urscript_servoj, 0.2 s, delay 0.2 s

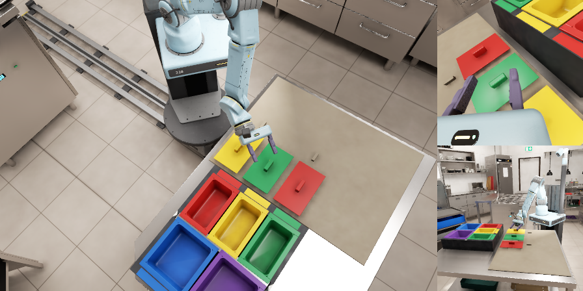R joints -33 50 -24 116 161 58 6, 670 149 89, 90 18 -40, 20 -98 0, 61. Torso joints 558. Camera 1095 -10 1081, -45 4 -89, 20 98 -6
servoj([-0.5774, 0.8782, -0.4263, 2.0307, 2.8138, 1.0127, 0.0989])
rq_move(41)
set_torso([0.558])

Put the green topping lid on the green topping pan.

servoj([-0.5812, 0.9007, -0.4223, 2.0110, 2.8266, 1.0115, 0.0987])
